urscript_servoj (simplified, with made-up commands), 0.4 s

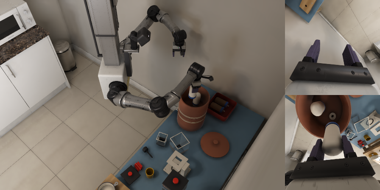R joints 114 33 -90 81 -71 105 -140, 562 -186 1155, 0 0 -100, 20 -98 0, 48. L joints 133 37 -114 105 -57 86 149, 470 170 1129, 1 -1 -100, -100 1 -1, 64. Torso joints 241. Base. Camera 360 -1265 2432, -8 62 -78, 100 7 -5
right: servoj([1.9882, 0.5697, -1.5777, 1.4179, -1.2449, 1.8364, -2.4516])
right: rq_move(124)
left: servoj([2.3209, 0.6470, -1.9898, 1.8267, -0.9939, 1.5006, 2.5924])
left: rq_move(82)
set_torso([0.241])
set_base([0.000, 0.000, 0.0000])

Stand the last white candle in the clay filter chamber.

right: servoj([1.9226, 0.6100, -1.6234, 1.5143, -1.2854, 1.7349, -2.4215])
right: rq_move(151)
left: servoj([2.3188, 0.6468, -1.9900, 1.8270, -0.9948, 1.4994, 2.5914])
set_torso([0.242])
set_base([0.000, 0.000, -0.0004])
